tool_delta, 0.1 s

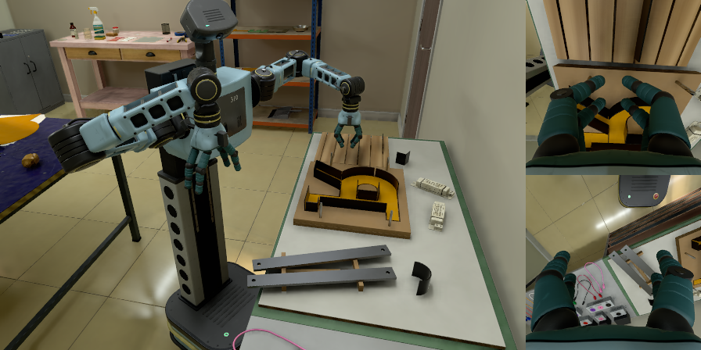R -134 468 815, 0 100 0, 63 0 77, 112, tips 19 -66 131, 19 66 131, -19 66 131, -19 -66 131. L 305 657 1366, 0 100 0, 98 0 -20, 21, tips 19 19 131, 19 -19 131, -19 -19 131, -19 19 131. Base. Camera 794, -2 50 86, 100 3 0

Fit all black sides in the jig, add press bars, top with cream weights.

R500500500r500500500 L508504503499500505501t500500500i500500500m500500500r500499500 B500500500
